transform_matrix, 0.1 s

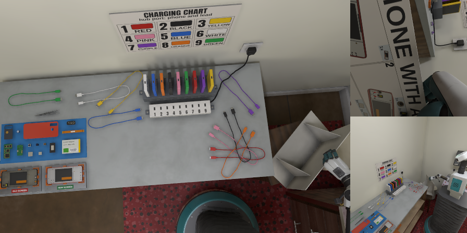R 545 -406 797, 63 -23 -74, 44 89 10, 0, tips 15 39 124, 21 52 125, 4 52 126, -13 55 121, -28 57 108. Base. Camera 456 310 2091, 17 2 -99, 9 -100 -1
matrix: -0.639 0.439 0.632 0.545 0.387 0.893 -0.229 -0.406 -0.665 0.098 -0.740 0.797; gripper: 0.000; thumb: 0.015 0.039 0.124; index: 0.021 0.052 0.125; middle: 0.004 0.052 0.126; ring: -0.013 0.055 0.121; little: -0.028 0.057 0.108
base: 0.000 0.000 0.000

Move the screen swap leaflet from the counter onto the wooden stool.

matrix: -0.639 0.439 0.632 0.546 0.387 0.893 -0.229 -0.406 -0.665 0.098 -0.741 0.776; thumb: 0.016 0.056 0.117; index: 0.020 0.041 0.121; middle: 0.005 0.045 0.122; little: -0.027 0.057 0.109
